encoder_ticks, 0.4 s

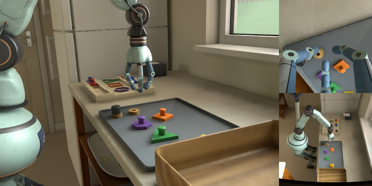R joints 9 14 115 3 41 38, 398 -61 89, -1 1 -100, 66 -75 -1, 35, tips 0 -26 146, 22 13 146, -22 13 146. Torso joints 209. Base. Camera 43 -945 321, 36 90 -26, 92 -38 -5
2146,2208,3361,2079,2513,2485,35,0,-26,146,22,13,146,-22,13,146,209,0,0,2048

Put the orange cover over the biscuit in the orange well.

2273,2275,3267,2101,2544,2344,35,0,-26,146,22,13,146,-22,13,146,209,0,0,2048
